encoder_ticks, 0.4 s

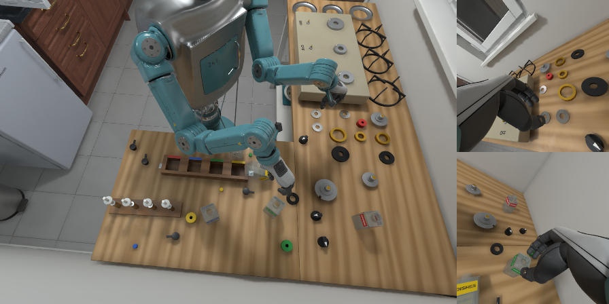R joints 54 13 -18 93 12 -100 23, 607 -214 191, 0 0 -100, 99 -10 0, 30, tips 15 24 124, 24 69 125, 6 69 125. L joints 50 -23 -4 86 -58 -115 53, 550 178 185, 0 0 -100, -36 -93 0, 30, tips 15 -24 124, 24 -69 125, 6 -70 125. Torso joints 318. Base. Camera 641 -486 893, -29 31 -90, 72 69 1
2658,2199,1838,3111,2188,911,2309,30,15,24,124,24,69,125,6,69,125,2621,1792,1998,3029,1392,738,2656,30,15,-24,124,24,-69,125,6,-70,125,318,0,0,2048

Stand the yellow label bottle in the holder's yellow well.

2657,2200,1839,3112,2188,911,2309,30,15,24,124,24,69,125,6,69,125,2621,1791,1997,3030,1392,738,2656,30,15,-24,125,24,-70,126,6,-70,126,318,-11,2,1935
